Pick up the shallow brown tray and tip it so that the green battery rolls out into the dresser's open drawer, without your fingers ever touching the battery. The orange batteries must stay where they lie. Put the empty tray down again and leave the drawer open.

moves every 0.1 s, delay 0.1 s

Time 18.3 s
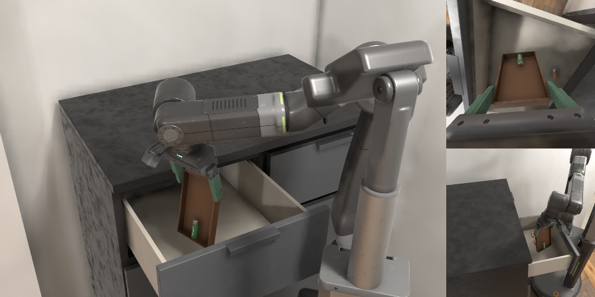C530 R485664481521595523426500567099e560584453

R488524485513500489500
R488520485513500489500
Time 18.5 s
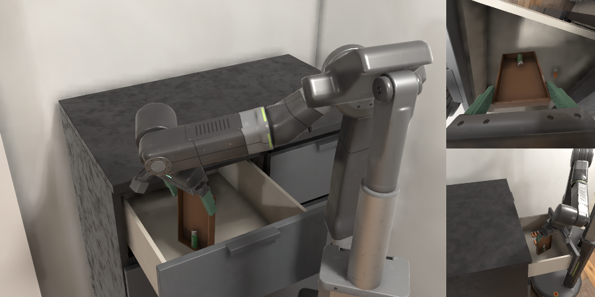C530 R482669478530590533426500567099e551585452

R488515485514500488500
R488511486514500488500
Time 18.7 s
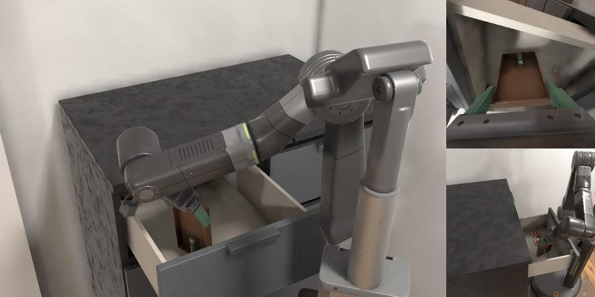C530 R479673475538583542426500567099e541588449

R489508486513500488500
R490505487512500489500
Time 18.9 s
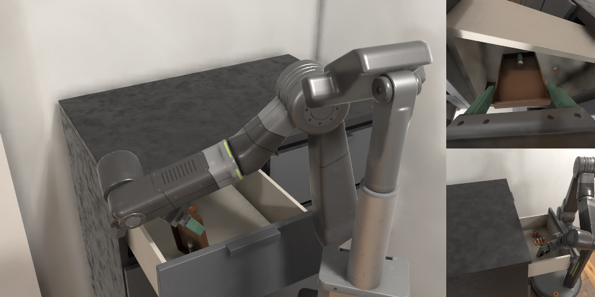C530 R476675471545574550426500567099e532591445

R491504490510500490500
R494503492508500492500
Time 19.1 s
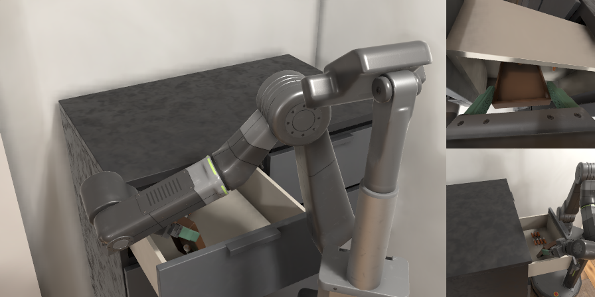C530 R473676469550566555426500567099e525594442

R498502496505500496500
hold
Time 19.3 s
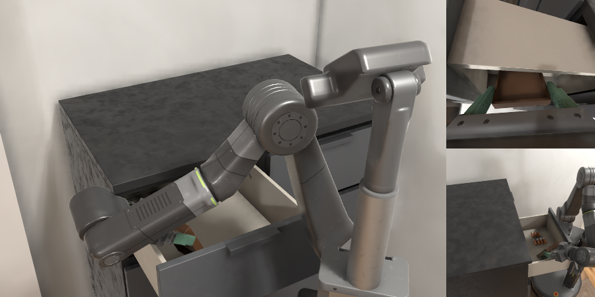C530 R472676467553562558426500567099e522596440

hold
R501499501500500500500
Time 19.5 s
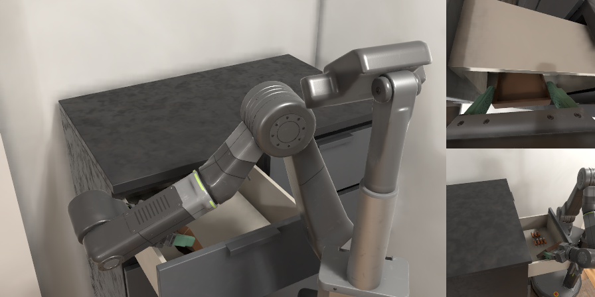C530 R473676468553562558426500567099e522596440

hold
hold
